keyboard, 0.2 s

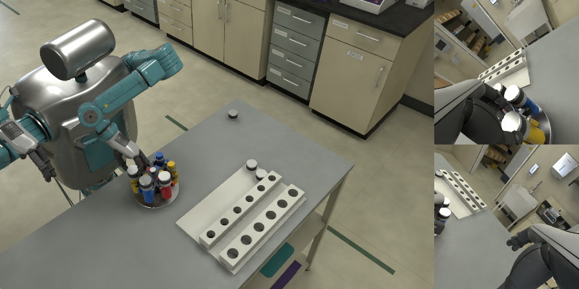R -464 694 626, 0 100 0, 82 0 -57, 96, tips 15 -12 123, 21 106 124, 4 106 125. L -269 874 772, 2 100 1, -96 2 27, 31, tips 16 -24 124, 22 -71 125, 3 -70 125. Base. Camera 1016, 0 70 71, 100 -1 0

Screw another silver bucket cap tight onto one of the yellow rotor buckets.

L> d1 e23 x15 thumb -1 2 1 index 0 -2 1 middle 0 0 1
